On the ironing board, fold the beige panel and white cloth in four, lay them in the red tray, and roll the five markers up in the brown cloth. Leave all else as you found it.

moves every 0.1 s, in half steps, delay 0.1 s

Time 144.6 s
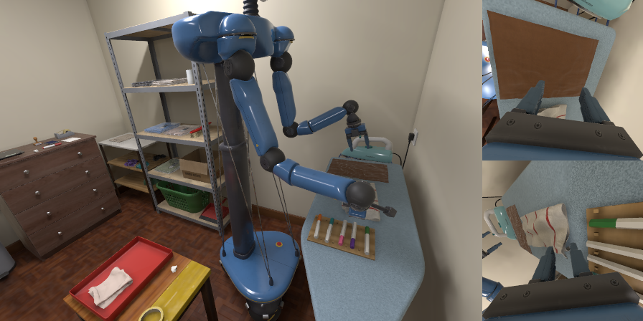C524 R599636415536571561467571437031e523587437 L652620519527595485582469452068e566594551

hold
hold
hold
R500498500
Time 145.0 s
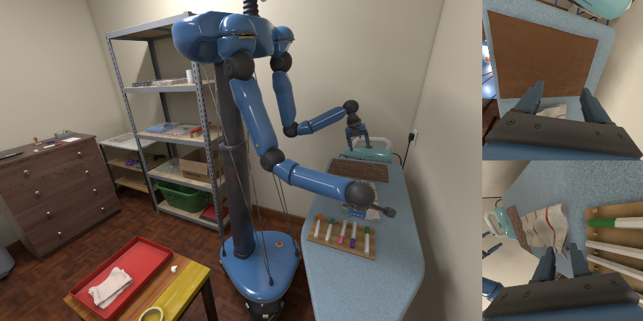C524 R599636415536571561467571437031e523587437 L652619518527595485582469452071e566594551

hold
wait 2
R501500509500500500503
R501502518497500501509
R502504525
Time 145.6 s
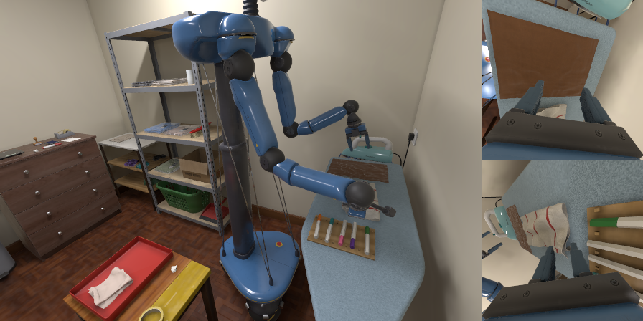C524 R599636417535571561467570437031e522588438 L652620518527595485582469452071e566594551

R503508528497500501515
R503512528497500503500
R505512524495500502504
R505514519
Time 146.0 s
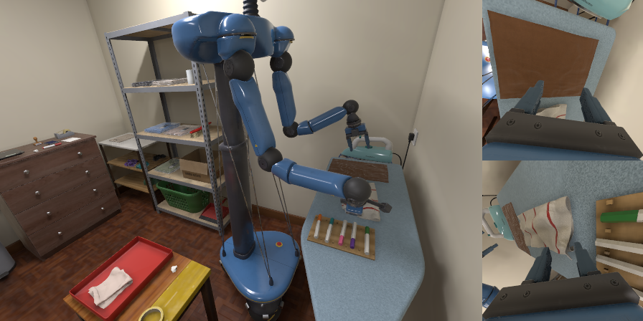C524 R600638422534573559466568435050e521589441 L652619518527595485582469452071e566594551

R504518517497500501500
R505522513
R506524511
R510518513
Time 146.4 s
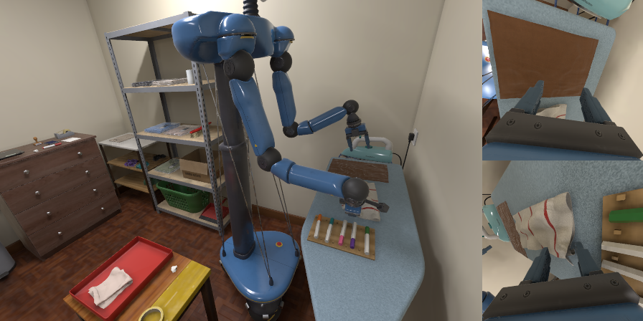C524 R601643425534574558466567434050e520590443 L652619518527595485582469452071e566594551

R510510517
R513504521
R514500523
R511498520
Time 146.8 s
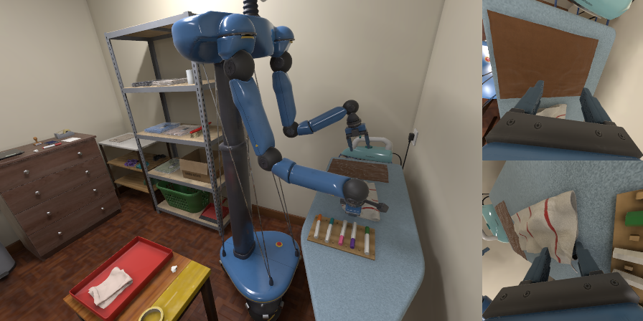C524 R604645430534574558466567434050e521590444 L652619518527595485582469452071e566594551

R507500514
hold
hold
hold
R500500500500500500492
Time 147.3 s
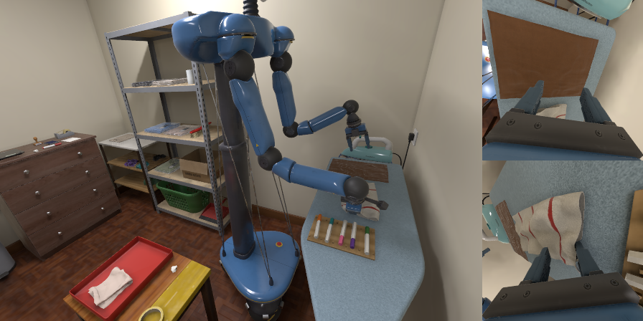C524 R605645432534574558466567434050e521590445 L652619518527595485582469452071e566594551

hold
R498500499
hold
R500500500500500500492
R498500499
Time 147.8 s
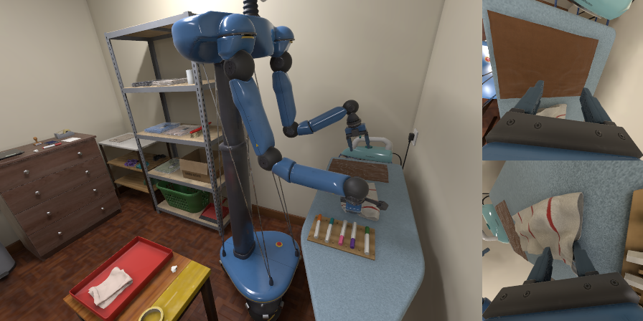C524 R605645431534574558466567434042e521590445 L652619518527595485582469452071e566594551

R497502497500500500492
R498504495
R498506495500500500492
R495506496
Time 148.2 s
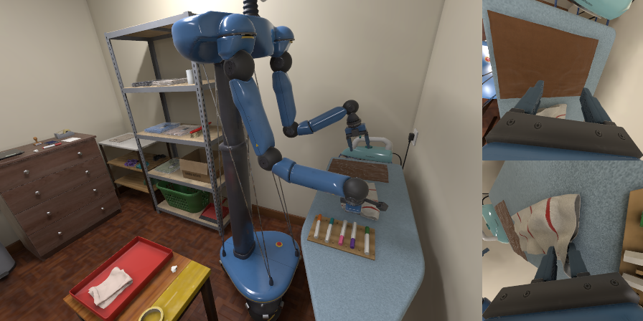C524 R604646431534574558466567434019e521590445 L652619518527595485582469452071e566594551

R495504496500500500491
R497504497
R498504495500500500495
R498504495
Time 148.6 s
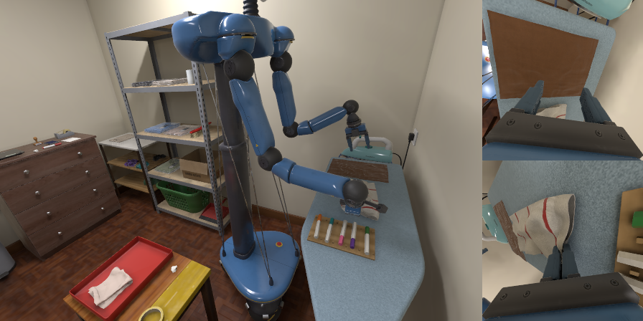C524 R603647430534574558466567434007e521590444 L652619518527595485582469452071e566594551

R498504495
R497504497
R497504497
hold
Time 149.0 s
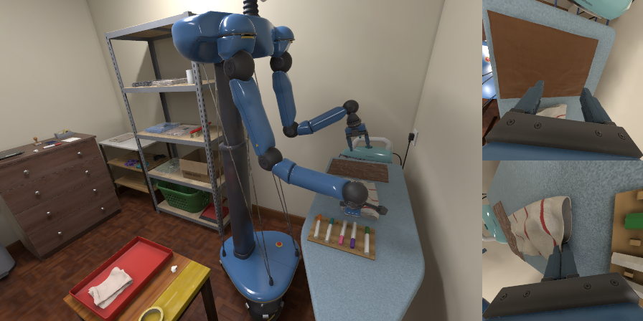C524 R603648429534574558466567434006e521590444 L652619518527595485582469452071e566594551

hold
hold
hold
hold
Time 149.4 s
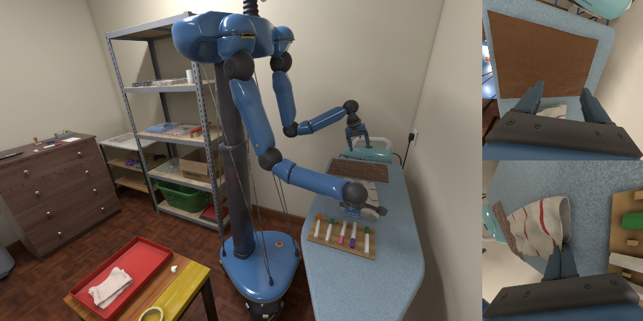C524 R603648428534574558466567434006e521590444 L652619518527595485582469452071e566594551

hold
hold
hold
hold
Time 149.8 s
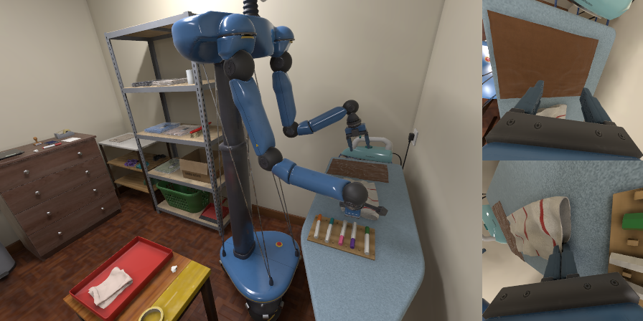C524 R603648429534574558466567434006e521590444 L652619518527595485582469452071e566594551

hold
hold
hold
hold
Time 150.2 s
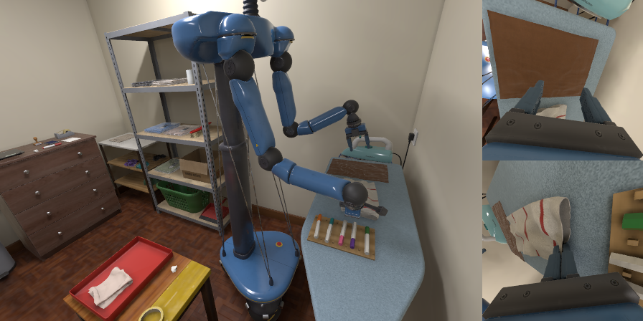C524 R603648429534574558466567434006e521590444 L652619518527595485582469452071e566594551

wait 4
R500488500495498496500
R501476503490496489500
R500464504485494485500
R499456506482492481500
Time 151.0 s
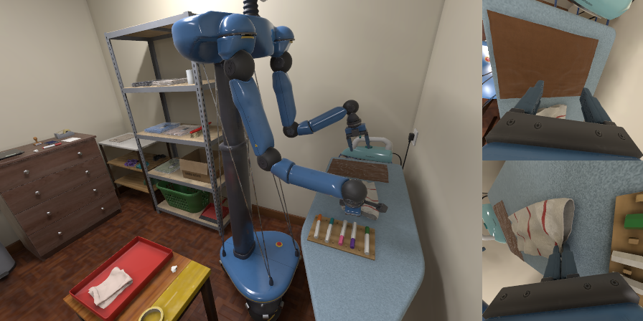C524 R603646429536575555469565431006e520591445 L652620518527595485582469452071e566594551

R499452506480492481500
R501452509480492481500
R502454510479490482500
R502456510478488484500
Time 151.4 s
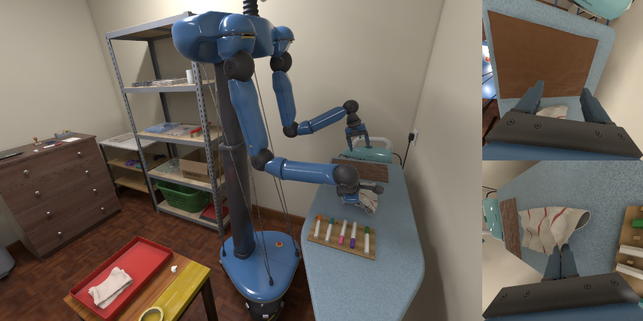C524 R603635430544577546482558420006e513593451 L652619518527595485582469452071e566594551

R503454512478488484500
R504454517478490484500
R503454519477490483500
R505454519477488483500
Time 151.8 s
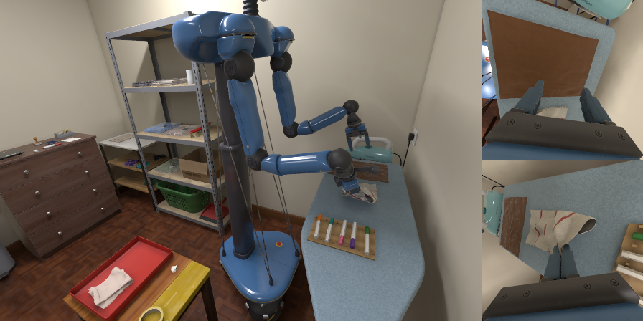C524 R604625433550579537496544410006e509594455 L652620518527595485582469452071e566594551

R505456519478488486500
R505458519478490486500
R502458520478490484500
R502458520478488484500
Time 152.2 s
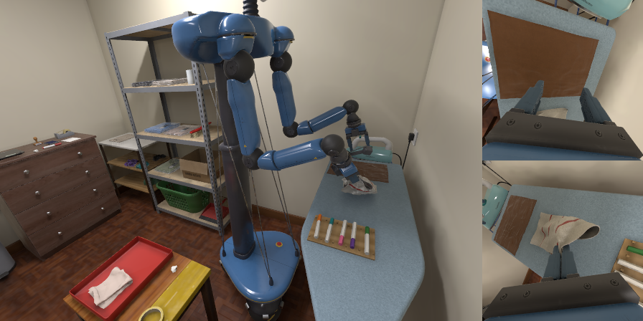C524 R605615438557578526509525404006e504595459 L652619518527595485582469452071e566594551

R503460519477488483500
R502462516477490483500
R500464515477490488500
R498468514475490492500
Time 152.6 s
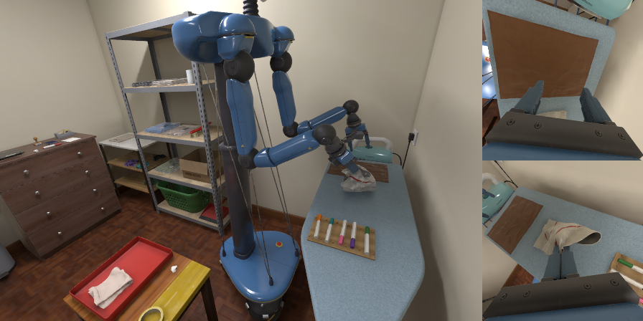C524 R605606442565574517519506402006e500595461 L652619518527595485582469452071e566594551

R499468513473490493500
R499468513472490494500
R499470513473490497500
R496470514473492497500
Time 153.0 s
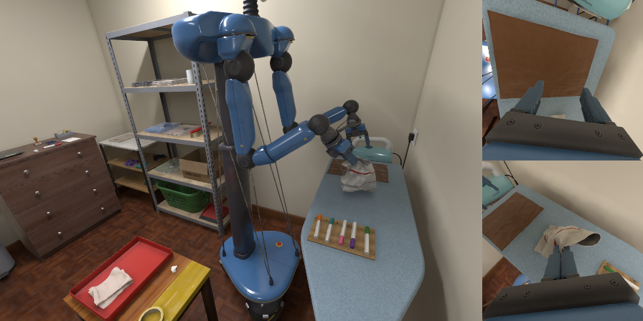C524 R605600444567574508526487404006e499595462 L652619518527595485582469452071e566594551

R497470512472492494500
R497472512472490494500
R496474514473490497500
R494474513473492497500
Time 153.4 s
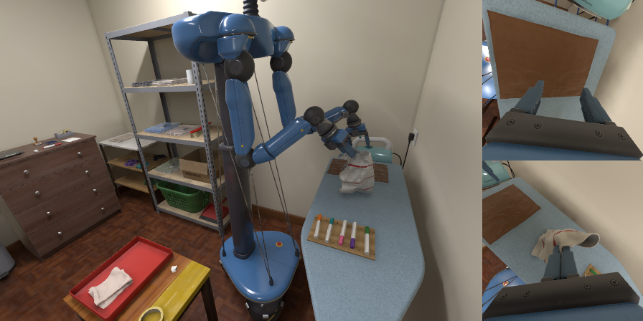C524 R604593447569572497531467411006e498595462 L652619518527595485582469452071e566594551

R495476511471492496500
R493476510471490496500
R492476509474490495500
R491478511474492495500
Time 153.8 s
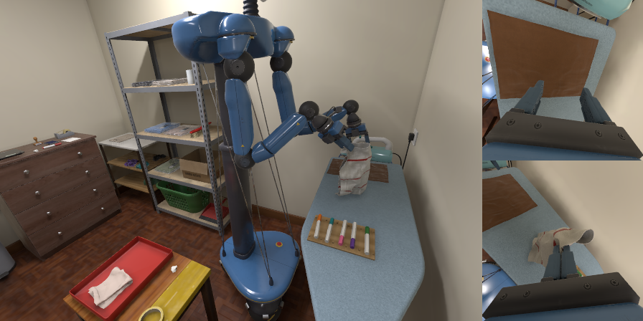C524 R603588449572569487536447423006e497595463 L652620518527595485582469452071e566594551

R489480510471492496500
R488480508472492499500
R485482509472494503500
R484484511472496505500
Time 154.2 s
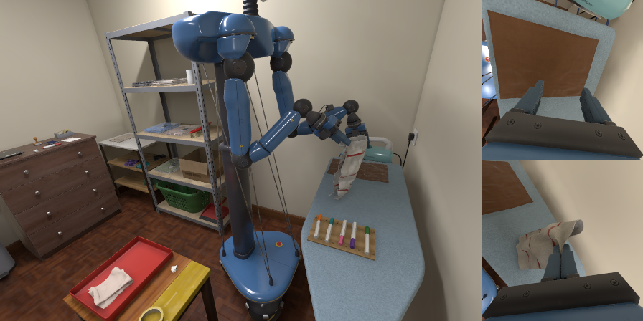C524 R600583452574563476540430440006e493595462 L652619518527595485582469452071e566594551

R482484512471496507500
R480484511471494507500
R477486512472494505500
R477488514472496505500
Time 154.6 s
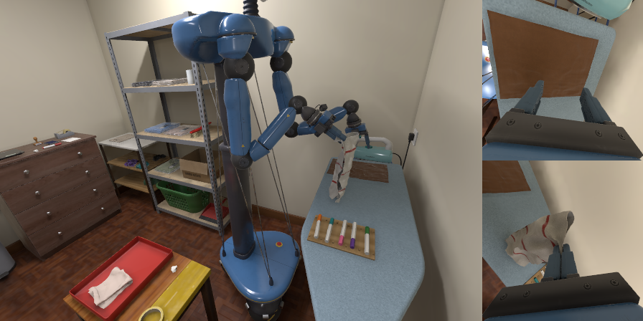C524 R597580454573560467545422456006e493595462 L652620518527595485582469452071e566594551

R480492511479496504500
R488494508486498503500
R495496502493500501500
R500498500497500501500
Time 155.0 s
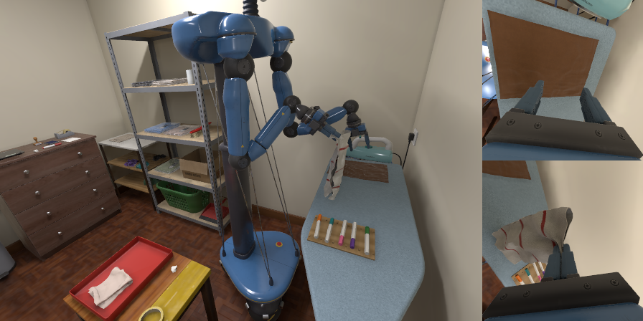C524 R592578456572556459548417471006e491595460 L652619518527595485582469452071e566594551

R500500500
hold
hold
hold
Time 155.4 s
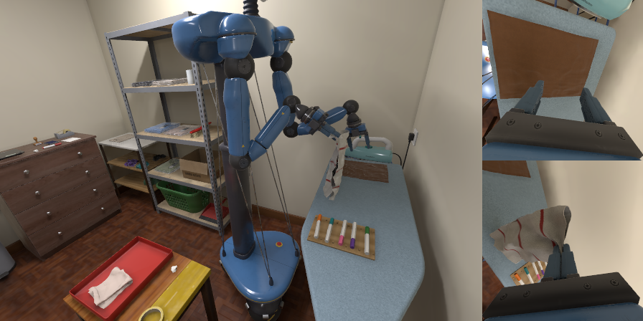C524 R592578456572556458548417472006e491595460 L652620518527595485582469452071e566594551

hold
hold
hold
hold
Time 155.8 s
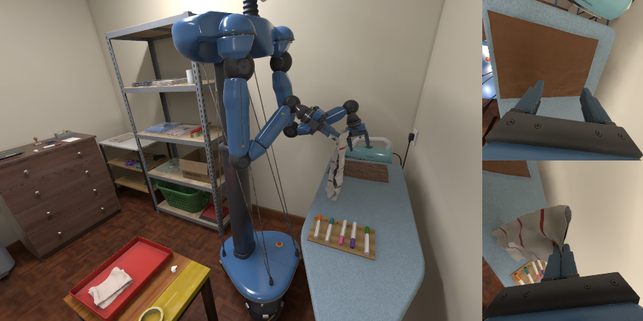C524 R592578456572556458548417472006e491595460 L652619518527595485582469452071e566594551

hold
hold
hold
hold
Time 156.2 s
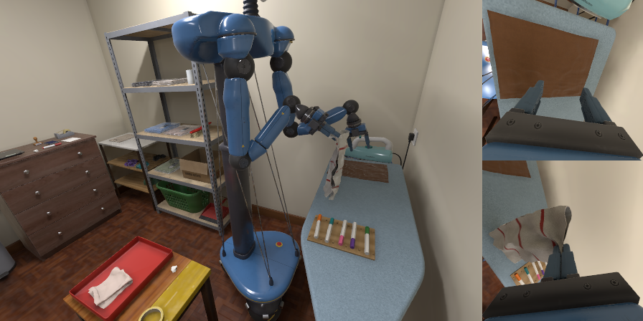C524 R592578456572556458548417472006e491595460 L652619518527595485582469452071e566594551

hold
hold
hold
hold
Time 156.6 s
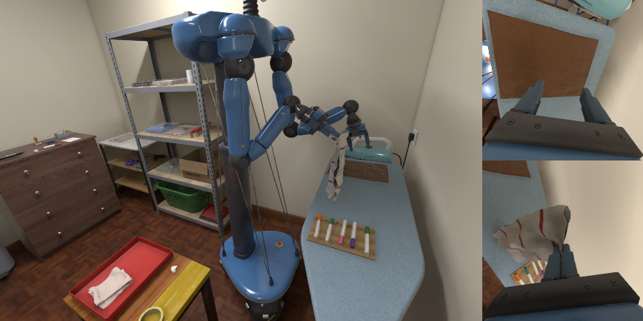C524 R592578456572556458548417472006e491595460 L652619518527595485582469452071e566594551

hold
hold
hold
hold
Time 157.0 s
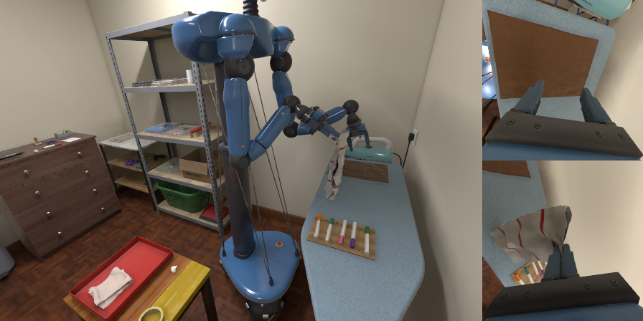C524 R592578456572556458548417472006e491595460 L652619518527595485582469452071e566594551

hold
hold
hold
hold
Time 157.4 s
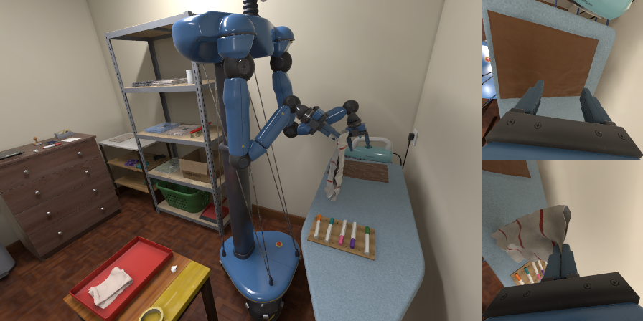C524 R592578456572556458548417472006e491595460 L652619518527595485582469452071e566594551

hold
hold
hold
hold
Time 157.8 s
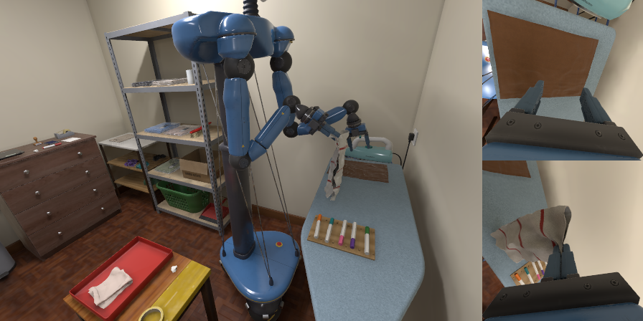C524 R592578456572556458548417472006e491595460 L652619518527595485582469452071e566594551

hold
hold
hold
R508506497
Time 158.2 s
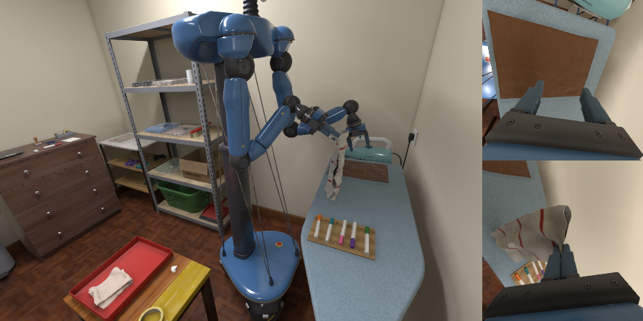C524 R592578456572556458548417472006e491595460 L652619518527595485582469452071e566594551

R516516494501500503500
R521522492502500505500
R527526492503498503500
R529530488503498503500
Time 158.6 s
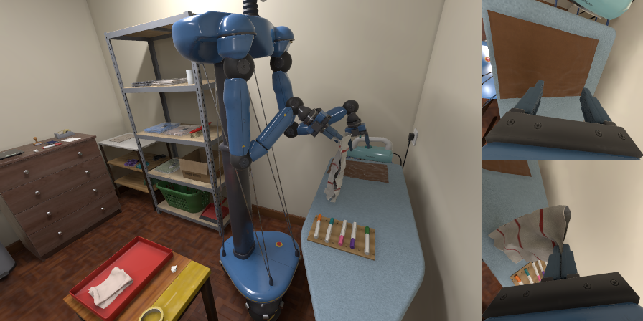C524 R596581455570558459550418471006e493595461 L652619518527595485582469452071e566594551

R529532488502500505500
R528532490501500507500
R528530490501498507500
R526530490503498508500
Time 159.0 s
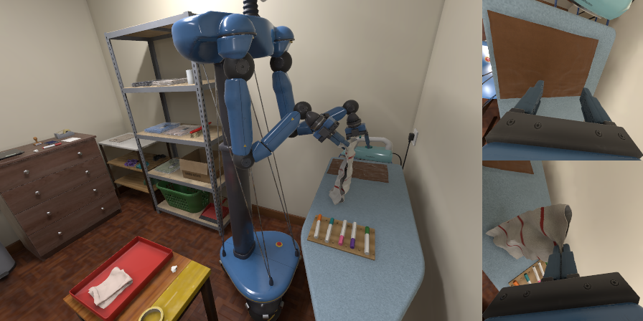C524 R603589452568561460554421470006e497595462 L652619518527595485582469452071e566594551

R527530488503498508500
R529532488502498505500
R528532490502498505500
R526530490501498507500
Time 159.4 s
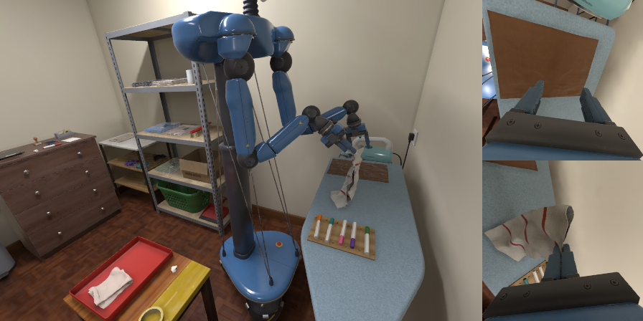C524 R609596450565566462558425469006e501595463 L652619518527595485582469452071e566594551

R529530488503498508500
R529530488503498508500
R526530490503498508500
R527530488503500508500
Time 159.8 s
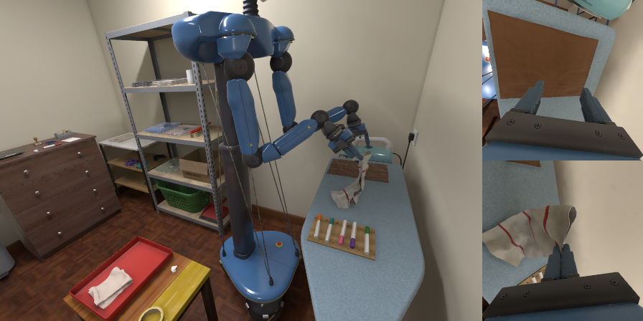C524 R615603447562570465563429469006e507594463 L652619518527595485582469452071e566594551

R529530488503498508500
R529530488501498507500
R529530488503498508500
R530528487503498508500
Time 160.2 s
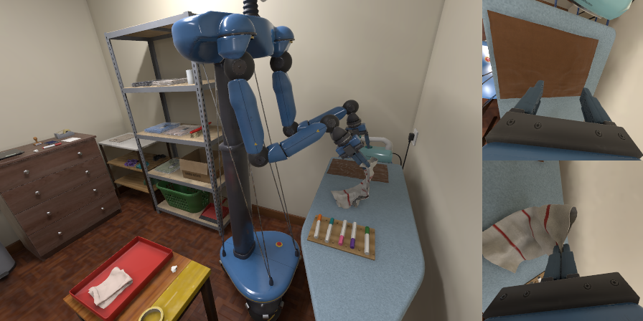C524 R621609445558574466567433468006e512594463 L652619518527595485582469452071e566594551

R530526485503500508500
R530524485503500508500
R532524486505498509500
R532524486505498509500
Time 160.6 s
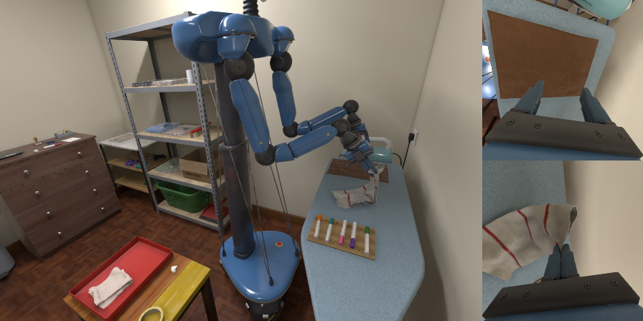C524 R629616441553579469572439467006e522592462 L652619518527595485582469452071e566594551

R530522485503498508500
R525516487504498506500
R517510492502500505500
R508504497
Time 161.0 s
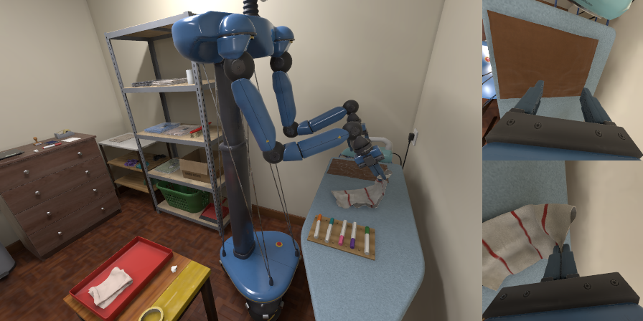C524 R635620439549582472575444466006e528590460 L652620518527595485582469452071e566594551

hold
hold
hold
hold
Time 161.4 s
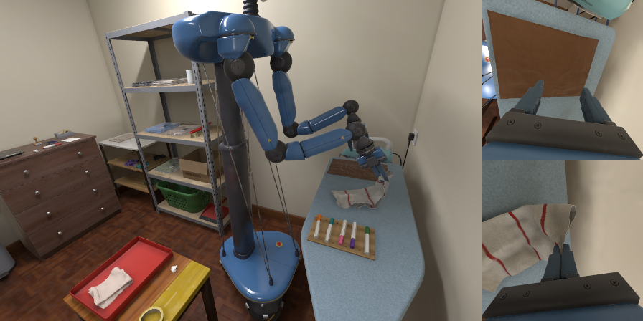C524 R636621438548583472576445466006e530589460 L652619518527595485582469452071e566594551

hold
hold
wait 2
R491500501501498498500
R480500502500496496500
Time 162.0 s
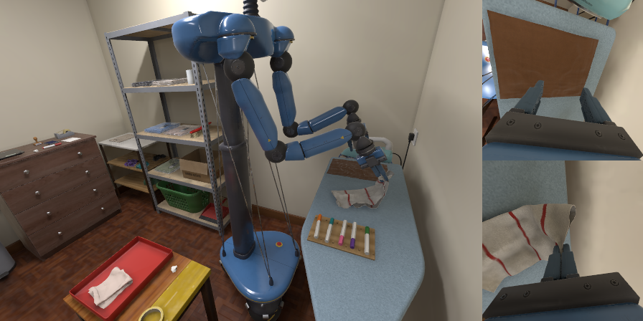C524 R635621438549583472576444466006e529589460 L652620518527595485582469452071e566594551

R471500503501494494500
R464500502501494494500
R462504501501494494500
R463506504501494494500
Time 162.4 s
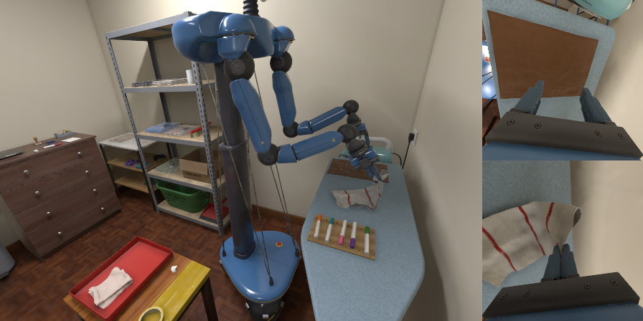C524 R629621439553581475575441469006e522592460 L652619518527595485582469452071e566594551

R465506505501492494500
R465510505500492496500
R465514505500492496500
R465516505500494496500
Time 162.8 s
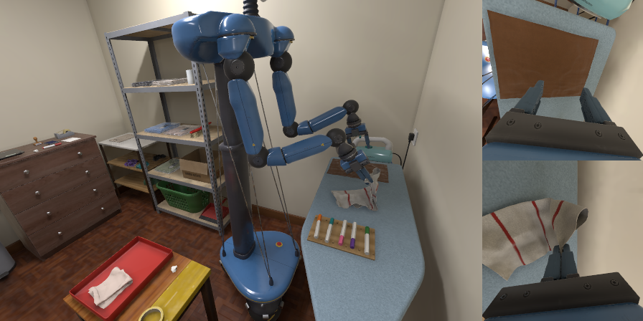C524 R620623440558578478574438474006e508594461 L652620518527595485582469452071e566594551

R466520503501494494500
R466520503501492494500
R467520505498492495500
R469520506498494495500
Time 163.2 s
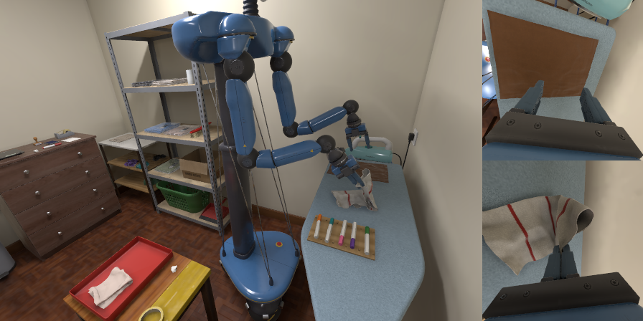C524 R613628441563576481573435478006e498595463 L652619518527595485582469452071e566594551

R470522504500494496500
R470524504500494496500
R470524504500494496500
R472524505498494495500
